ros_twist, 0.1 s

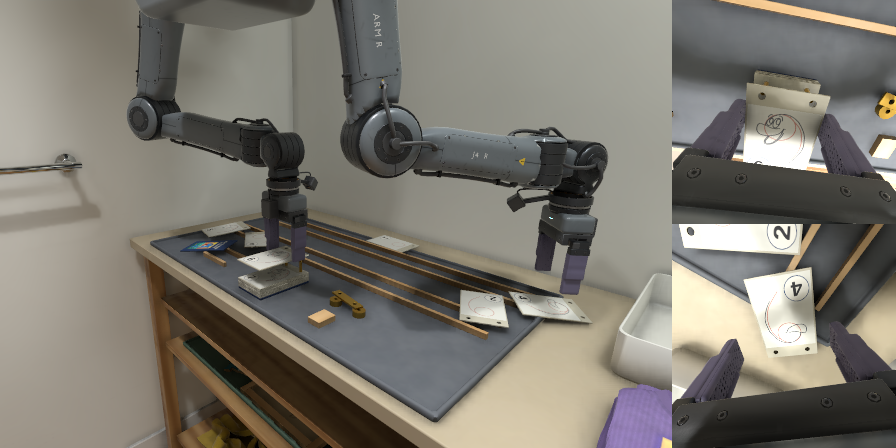R 394 -439 80, 0 0 -100, 75 66 0, 94. L 118 10 79, 0 0 -100, -3 -100 0, 79. Base. Camera -378 -634 372, 68 68 -28, 71 -71 1

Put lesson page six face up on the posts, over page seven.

right_twist: {linear: {x: 0.000, y: 0.000, z: 0.000}, angular: {x: 0.00, y: 0.00, z: 0.00}}
right_gripper: {position: 0.094}
left_twist: {linear: {x: 0.001, y: -0.002, z: -0.024}, angular: {x: 0.00, y: 0.00, z: 0.00}}
left_gripper: {position: 0.070}
cmd_vel: {linear: {x: 0.000, y: 0.000}, angular: {z: 0.00}}
